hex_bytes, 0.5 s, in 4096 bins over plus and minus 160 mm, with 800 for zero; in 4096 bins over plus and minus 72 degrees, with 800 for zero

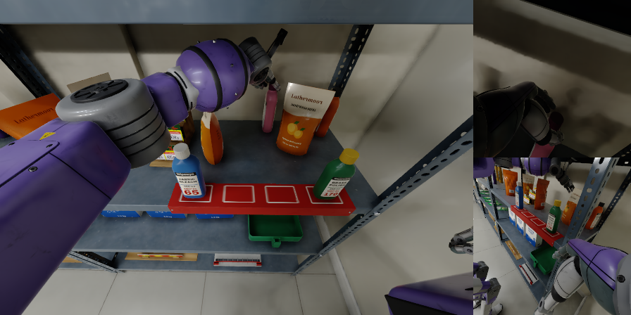R 442 324 42, -30 94 -17, -48 0 87, 96, tips 15 -12 123, 21 106 124, 4 106 125, -13 107 122. L 122 204 575, 68 62 39, 50 0 -86, 46, tips 15 -17 124, 23 -78 125, 6 -78 125, -10 -40 66. Base. Head -8 44. Camera 389, 0 70 72, 100 0 0

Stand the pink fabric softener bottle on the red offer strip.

8008008008008008000008008008008008008008008008008008008007F980A814800800800A487FF7C67FA8038507FD8008438007FA800809800800800800800
